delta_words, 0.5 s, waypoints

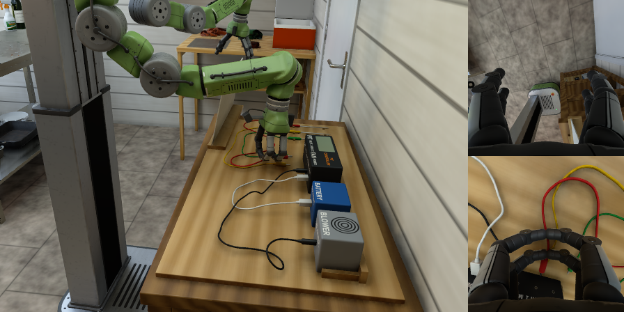R 110 494 992, -9 100 -3, -27 0 96, 0, tips 18 -5 132, 18 5 132, -18 6 131, -18 -5 131. L 13 367 1738, -12 98 15, 91 17 -38, 126, tips 18 74 147, 18 -74 147, -18 -74 147, -18 74 147. Base. Camera 535, 1 44 90, 100 -3 0

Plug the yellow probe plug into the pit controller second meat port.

R right 22 up 3 away 102 cw 15t500511492i500482488m500483489r500516489 L right 1 B500499500
